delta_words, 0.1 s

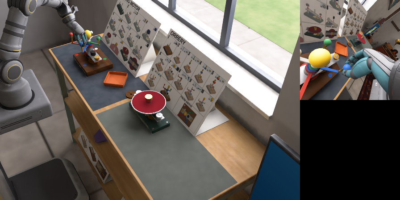R -339 883 1416, 0 100 0, 74 0 -67, 17, tips 13 25 105, 20 53 106, 5 54 105. Base. Camera 1043, 0 66 75, 100 0 0

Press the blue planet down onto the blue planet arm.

R right 2 close 15t501508498i499495499m500497499 B500500500
